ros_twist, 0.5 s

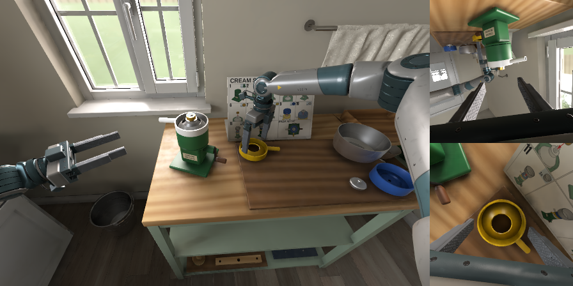R 684 -250 74, -1 0 -100, 61 -80 -1, 128. L 570 235 221, 46 -89 0, 89 46 0, 76. Base. Camera 139 -9 579, 74 -9 -67, -12 -99 0

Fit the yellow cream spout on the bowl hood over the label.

right_twist: {linear: {x: 0.000, y: 0.000, z: -0.056}, angular: {x: 0.00, y: 0.00, z: 0.00}}
right_gripper: {position: 0.128}
left_twist: {linear: {x: 0.000, y: 0.000, z: 0.000}, angular: {x: 0.00, y: 0.00, z: 0.00}}
left_gripper: {position: 0.076}
cmd_vel: {linear: {x: 0.000, y: 0.000}, angular: {z: 0.000}}
